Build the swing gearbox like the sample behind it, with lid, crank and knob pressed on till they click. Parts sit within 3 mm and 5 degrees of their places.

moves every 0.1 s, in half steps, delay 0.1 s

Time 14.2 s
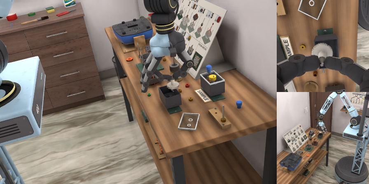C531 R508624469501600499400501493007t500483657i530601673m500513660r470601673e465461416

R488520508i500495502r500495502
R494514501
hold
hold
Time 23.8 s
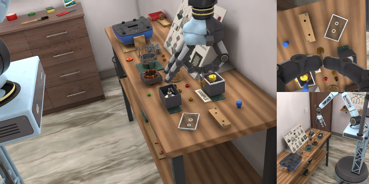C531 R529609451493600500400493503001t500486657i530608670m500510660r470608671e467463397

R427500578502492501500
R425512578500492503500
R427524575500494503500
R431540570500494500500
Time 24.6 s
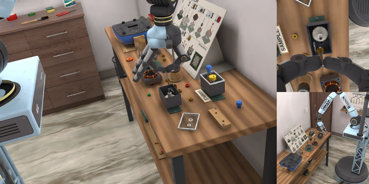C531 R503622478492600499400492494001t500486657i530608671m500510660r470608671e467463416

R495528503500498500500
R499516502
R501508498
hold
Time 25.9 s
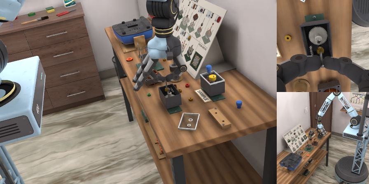C531 R502630479491600500401491493001t500486657i530608671m500510660r470608671e473469419

R500512500
R500510500
R500510500
R500510500
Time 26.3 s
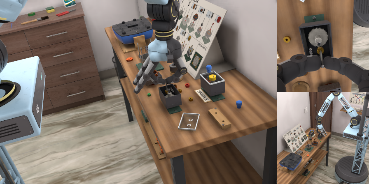C531 R502632478491600500401491493001t500486657i530608671m500510660r470608671e474470419

R500510500
R500510500
R500510500t500504499m500493496
hold
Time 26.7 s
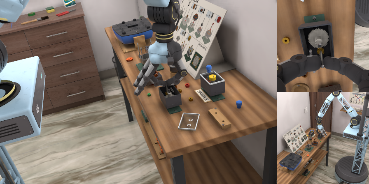C531 R502635479491600500401491493001t500486657i530608671m500510660r470608671e475471420

hold
hold
Rt500502499m500496498
Rt500500499m500499500
Rt500499500m500501500
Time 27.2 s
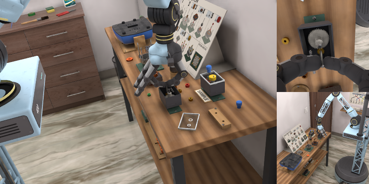C531 R502635479491600500401491493002t500486658i530608671m500510660r470608671e476472420

Rt500499500
Rt500499500m500501500
Rt500498500m500501500
Rt500495500i500501499m500505500r500501499
Rt500495500i500509494m500506500r500509494
Rt500497500
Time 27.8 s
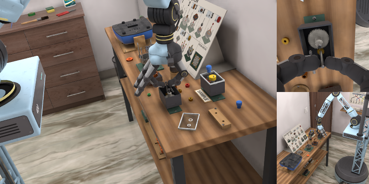C531 R502635479491600500401491493009t500482658i530608670m500514660r470608670e476472420

Rt500499500i500511492m500502500r500511492
R500488500i500510492r500510492
R500468500i500508493r500508493
R495442509e468466492
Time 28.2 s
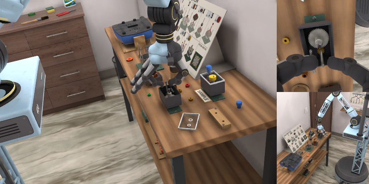C531 R502634479491600500401491493015t500480658i530621660m500518660r470621660e475471420

R488424529500502500500e456458500
R479426556500504500500i500504496r500504496
R472444578501504498500
R467462592500504497500
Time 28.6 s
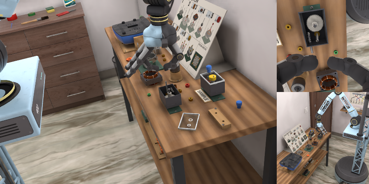C531 R500621484491600500401491495015t500480658i530621660m500518660r470621660e467464420

R464474600
R461480603498504499500r500503497
R461486603501504498500
R461490603501504498500
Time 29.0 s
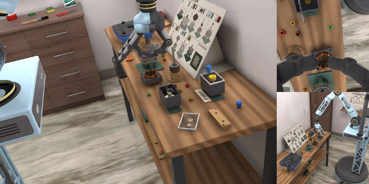C531 R491614507493600499400493498015t500480658i530621660m500518660r470621660e464463432

R461494603501504498500
R461496603500504497500r500503497
R461498603500504497500
R461500603
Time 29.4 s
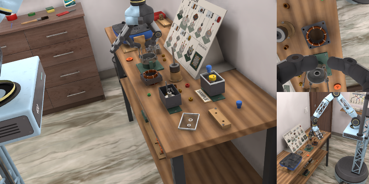C531 R484613526494600499400494500015t500480658i530621660m500518660r470620661e462466445

R462502601501504498500r500503497
R462504601503504497500
R461508603503504497500r500503497
R461514603501504496500r500503497
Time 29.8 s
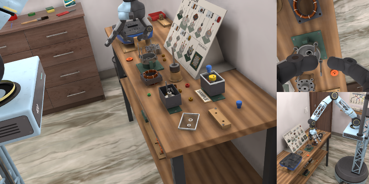C531 R475614550496600500400496504015t500480658i530621660m500518660r470618663e460471460

R462520601r500503497
R463528597501504498500
R465536595503504497500r500505496
R467548590503504497500
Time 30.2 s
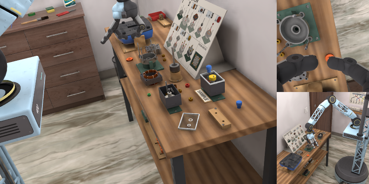C531 R468619571497600500400497507015t500480658i530621660m500518660r470616665e457480477

R468560582501504496500r500506495
R476570563r500505496
R483574546501502498500r500505496
R492566525503502497500
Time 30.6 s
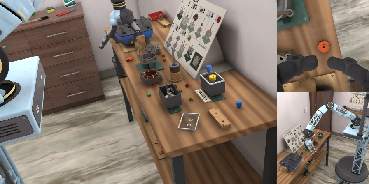C531 R462632587499600499400499509015t500480658i530621660m500518660r470622659e454494492

R497548510
R499530502
R501516498r500502498
R501510498
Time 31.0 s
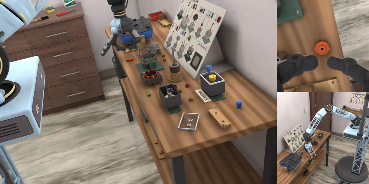C531 R461641590500600500400500510015t500480658i530621660m500518660r470623659e453501498

R498504499500502500500
R498500499
Rr500503497
hold
hold
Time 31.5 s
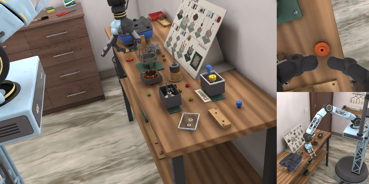C531 R461642590500600500401500511015t500480658i530621660m500518660r470623659e453502499

R503520497t500499500m500502500
R504540498502498501500
R504546498
R501534498t500499500
